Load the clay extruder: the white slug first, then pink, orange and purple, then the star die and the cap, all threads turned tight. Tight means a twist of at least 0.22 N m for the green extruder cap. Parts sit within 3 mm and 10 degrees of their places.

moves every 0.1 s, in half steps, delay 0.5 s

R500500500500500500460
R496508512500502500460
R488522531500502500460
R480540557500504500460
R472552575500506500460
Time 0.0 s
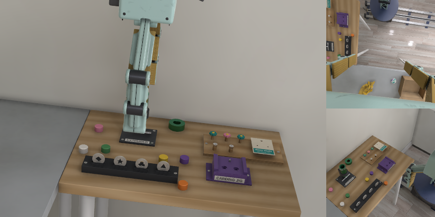C527 R498599445500600500493500400176e593444443

R470558586500508500460
R470562589502508501460
R471564592502508501460
R469562590503508502460
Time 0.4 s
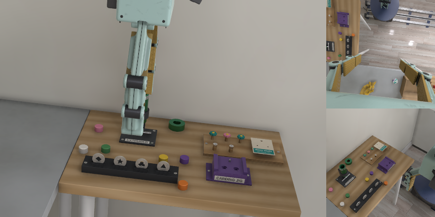C527 R497602449500600500491500400140e591445444

R468562592503508502464
R469562590503508502500
R468562592502508504500
R469564590503508502500
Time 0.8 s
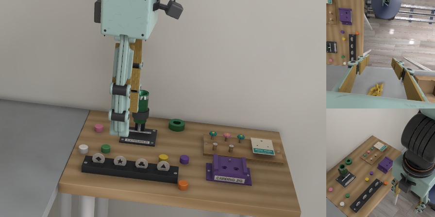C527 R490614467501600499486499401082e580452453

R469562590505508503500
R467562589505508503500
R469562590503508502500
R468562592503508502500
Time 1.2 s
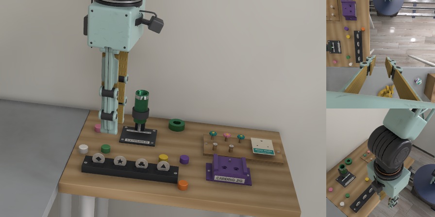C527 R484627486501600498480499402039e568461464

R468564592503506502500
R469562590504506505500
R469562590504508505500
R467562589505508503500
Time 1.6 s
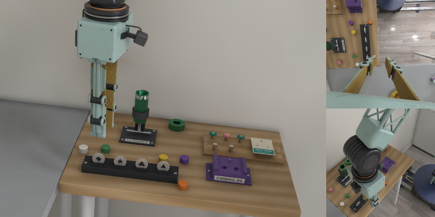C527 R477640504501600499474499403039e558472476

R468558585505508503500
R473552574503506502500
R481538560503506502500
R485528543
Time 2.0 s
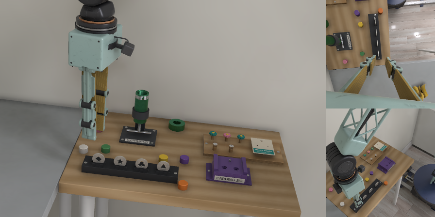C527 R472652521502600498470499405039e550486489

R490516525
hold
hold
hold
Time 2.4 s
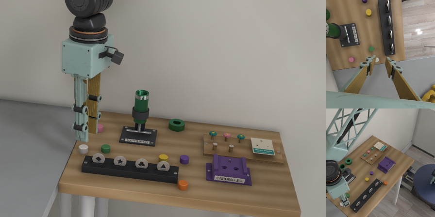C527 R465665540502600498465499406039e543500501

R500504500
R500520500
R501538498
R499544497
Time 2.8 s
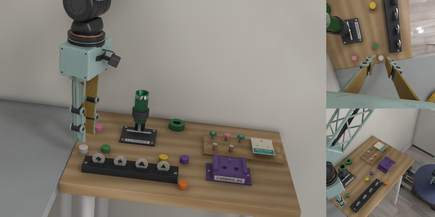C527 R463668544501600499464500407039e541505505

R499536497
R500518500
hold
R500500500
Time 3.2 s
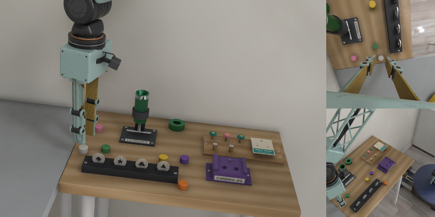C527 R463670544500600500464500407039e541506505

R500500500501500503482
hold
R500500500500500500500
hold
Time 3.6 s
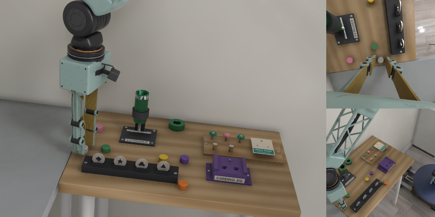C527 R463677544501600500464500407039e539510506

R500500500
hold
hold
R503480502
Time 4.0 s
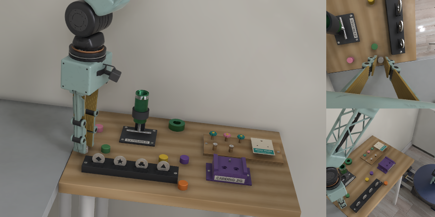C527 R464677544499600500464500407024e539510506

R508458506
R522436518
R534430528
R545426536
R547424538
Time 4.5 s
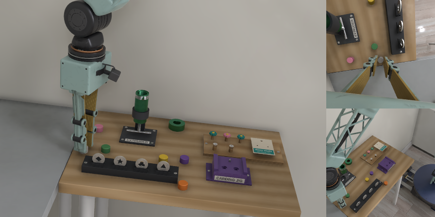C527 R463677544500600500464500407023e539510506

R549424541
R550426540
R554430542
R551436543
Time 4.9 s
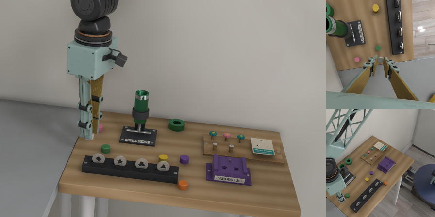C527 R468665548499600500464500407023e545501506

R549448541
R544462535
R534478528
R525490520
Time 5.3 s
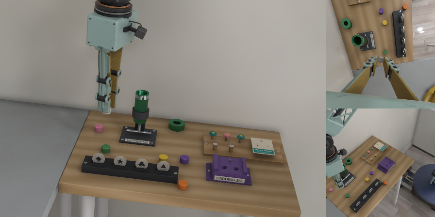C527 R478650556499600500464500407023e556489508

R512498511
R505500503
hold
R500500500
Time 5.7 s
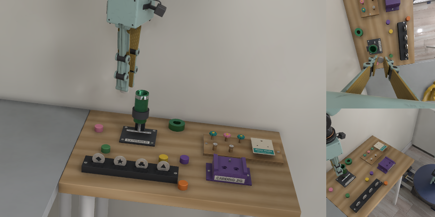C527 R488638564499600500464499407023e566481511

R503500502
R521502505
R538506509
R538516509
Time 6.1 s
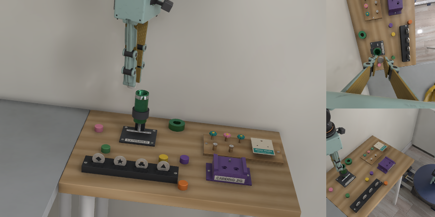C527 R492637567500600500464500407023e568480512

R525526505
R513530502
R504524501
R499514502
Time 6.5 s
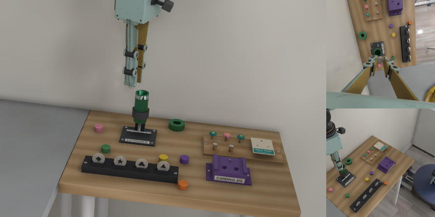C527 R493637567500600500464500407023e568480512

hold
hold
hold
R500500500500500500509
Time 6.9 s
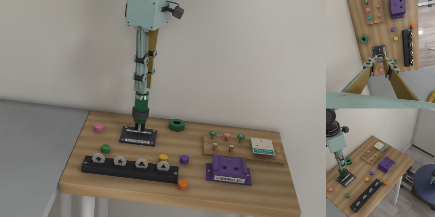C527 R499642568500600500464500407023e570480514

hold
hold
hold
R498498499500500500507
R486488503
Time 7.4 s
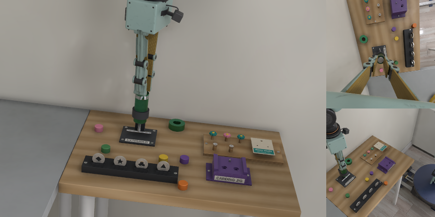C527 R499643569500600500464500407023e569481515

R469480506500502500500
R443492512
R422514514500502500500
R415542517500502500500
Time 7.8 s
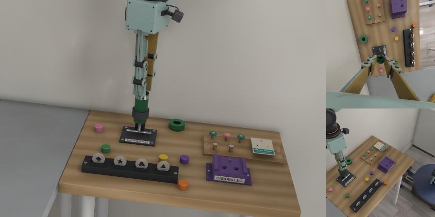C527 R499643569500600500464500407036e569481515

R424560515
R438576513501502503500
R448584508502504504500
R462578505
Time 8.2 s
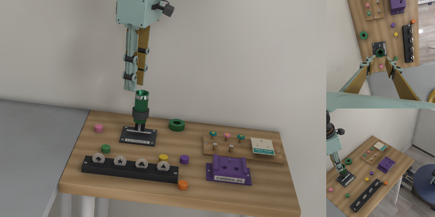C527 R491641570500600500463500407040e567483515

R473568503
R485552504
R491536503
R494518501
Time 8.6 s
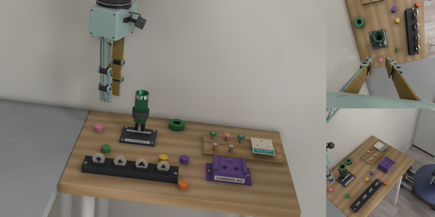C527 R476654573502600499461499408040e555499519

R497506501
hold
hold
R500520500
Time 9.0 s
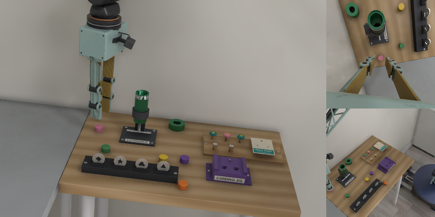C527 R471666574501600499460500408040e548510521

R500540500
R500548500
R500536500
R500520500
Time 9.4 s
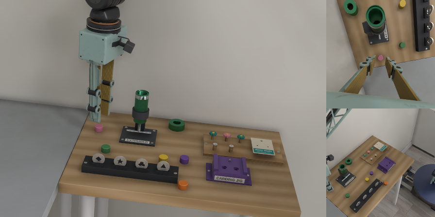C527 R470668574500600500460500408040e547511522

hold
hold
R500498500500502500481
hold
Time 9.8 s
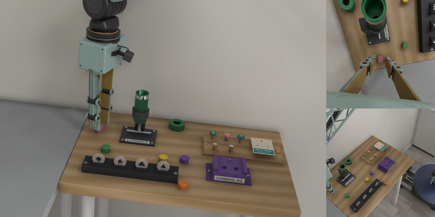C527 R470676574500600500460500408040e546515523

R500500500500500500500
hold
hold
hold
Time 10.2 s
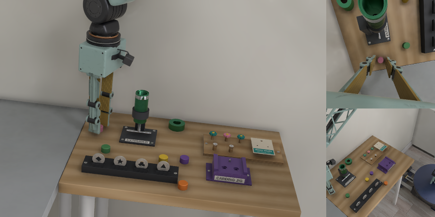C527 R470677574500600500460500408040e545517523

R502478501
R507454500
R519426496
R529416493
R537408492
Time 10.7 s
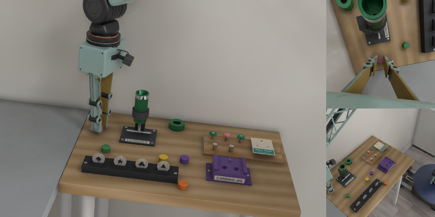C527 R470677574500600500460500408023e545517523

R540406491
R544410489
R550414488
R552430488
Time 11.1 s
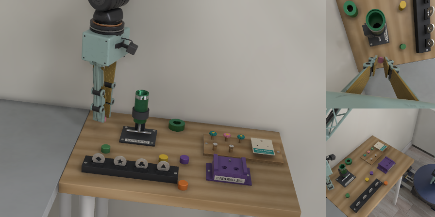C527 R472669574499600500460500408023e548510522

R550448488
R541470490
R533486494
R519496496
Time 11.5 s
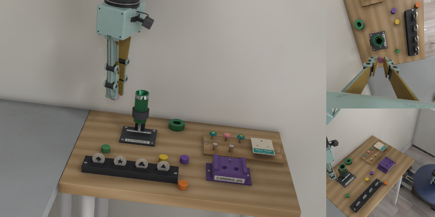C527 R481650572498600501460500408023e558493517

hold
hold
hold
R516504499
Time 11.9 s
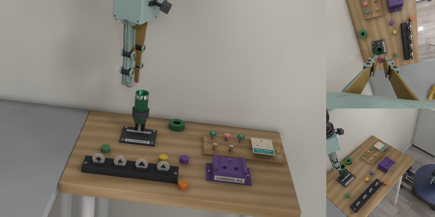C527 R491638569498600501460500408023e567482513

R531506497
R534514497
R523522499
R510526500
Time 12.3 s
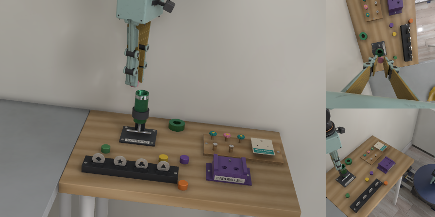C527 R493638569499600500460500408023e568481513

R504522501
R500512500
hold
hold
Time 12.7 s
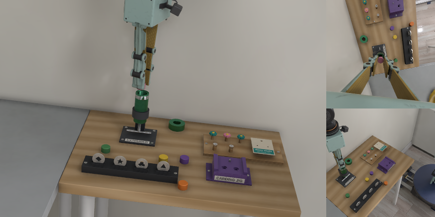C527 R498640569499600500460500408023e570479514

hold
R500500500500500500509
hold
hold
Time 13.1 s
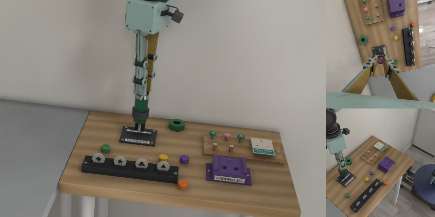C527 R499644569500600500460500408023e569481515

hold
R502498497500500500507
R507488486500502500500
R516480470500504500500
R531486441500508500500
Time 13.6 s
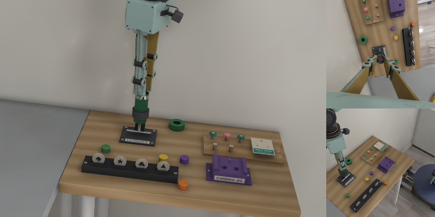C527 R499643569500600500460500408030e569481515

R540500418500512500500
R545516407500512500500
R547526408498512499500
R546536410497514498500
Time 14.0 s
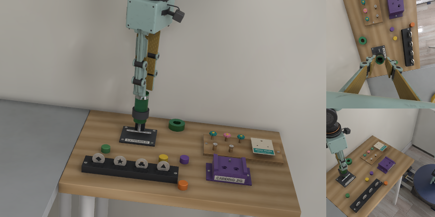C527 R500643568500600500459500409040e570480514

R544544412497514498500
R542552415497514498500
R541556419497512498500
R540558421497512498500
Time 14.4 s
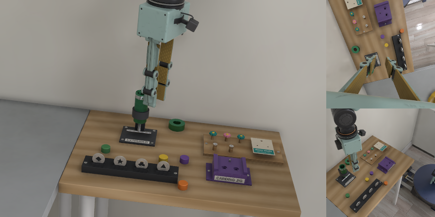C527 R507642553499600501453500412040e574471505

R540558421498512499500
R536552430498512499500
R531544441498510499500
R522532457497506498500
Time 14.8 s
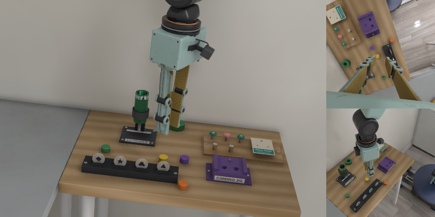C527 R518653532499600501443500418040e573468499

R513522470497504498500
R507512486
hold
hold
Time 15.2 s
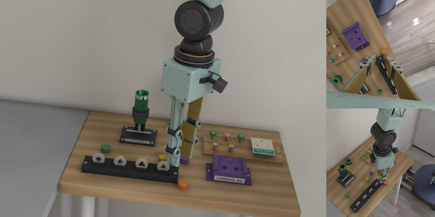C527 R526664516499600501436501423040e567471494

hold
R500520500
R499540502
R499548502
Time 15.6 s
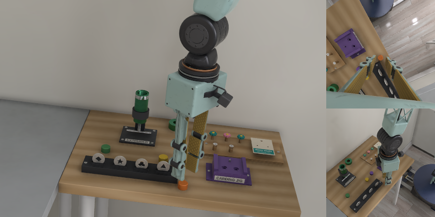C527 R528669511500600501434501425040e564473492

R499534502
R500518500
hold
hold
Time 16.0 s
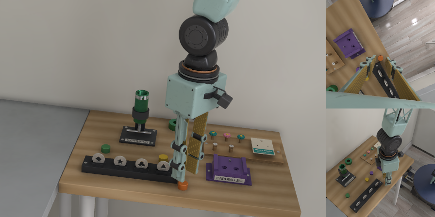C527 R528671511500600500434500425040e563474493

R500500500501500503482
hold
R500500500500500500500
hold
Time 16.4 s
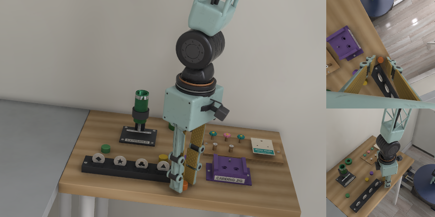C527 R528678511501600500434500425039e558480496

hold
hold
R499478504
R496456512
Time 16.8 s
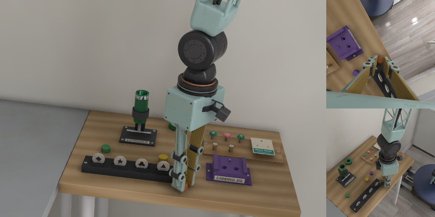C527 R528677511499600500434500425023e558480496

R490436532
R482432551
R478428563
R475426568
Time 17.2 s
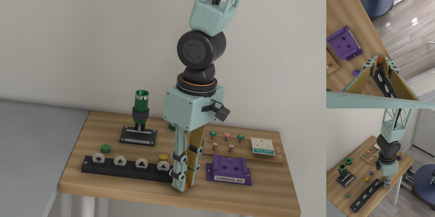C527 R528677511500600500434500425023e558480496

R474430569
R474430572
R472436575
R471442580
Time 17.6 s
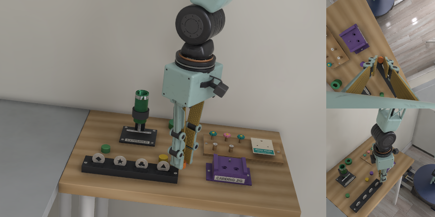C527 R526664519500600500434500425023e566472495

R471454584
R470462586
R471476580
R474486569
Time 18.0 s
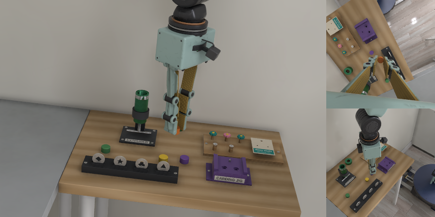C527 R521651532500600499434499425023e575467498

R481494552
R488500535
R495502518
hold
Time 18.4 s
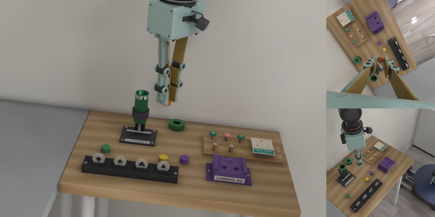C527 R514639551500600499434499425023e579467504

hold
hold
R483502510
R468502522
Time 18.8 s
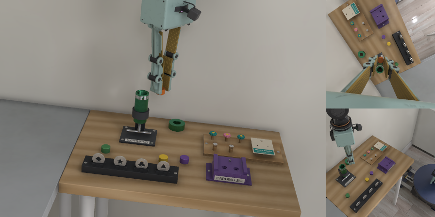C527 R511637560500600499434499425023e577471509

R454504531
R454506531
R461514524
R473524518
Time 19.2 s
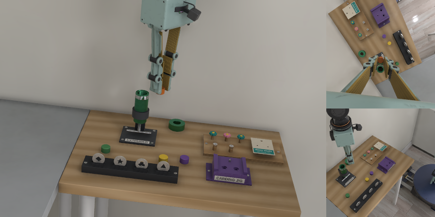C527 R510638561500600500434500424023e577471509

R489524509
R496522502
R501512498
hold
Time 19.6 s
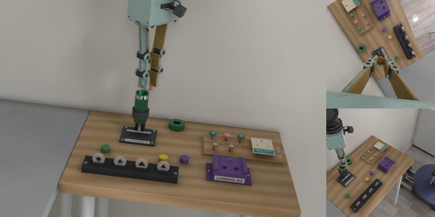C527 R501638567501600499434500425023e573476512

hold
hold
R500502500500500500509
hold
